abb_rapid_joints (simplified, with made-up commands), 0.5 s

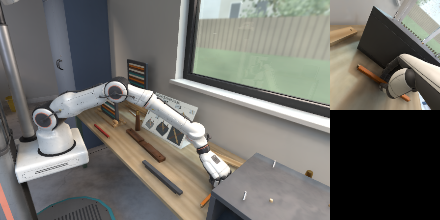R joints 34 60 64 -61 41 70, 683 -531 784, 2 -6 -100, 22 -97 7, 7, tips 22 53 175, 34 82 177, 10 82 177, -14 58 85, -30 58 76. Torso joints 499. Base. Camera 71 -948 1461, 52 77 -38, 84 -54 5
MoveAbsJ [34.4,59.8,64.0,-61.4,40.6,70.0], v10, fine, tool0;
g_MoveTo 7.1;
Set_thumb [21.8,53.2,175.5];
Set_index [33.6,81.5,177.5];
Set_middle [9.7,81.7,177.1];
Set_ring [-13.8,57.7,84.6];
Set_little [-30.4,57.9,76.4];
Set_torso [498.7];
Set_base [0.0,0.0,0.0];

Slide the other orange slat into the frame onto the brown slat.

MoveAbsJ [31.8,50.7,73.0,-62.5,42.5,71.8], v150, fine, tool0;
g_MoveTo 0.0;
Set_thumb [24.6,79.0,165.6];
Set_index [30.9,68.5,172.5];
Set_middle [8.1,68.1,170.6];
Set_ring [-14.8,59.8,79.5];
Set_little [-30.6,59.3,72.4];
Set_base [0.1,0.1,0.0];
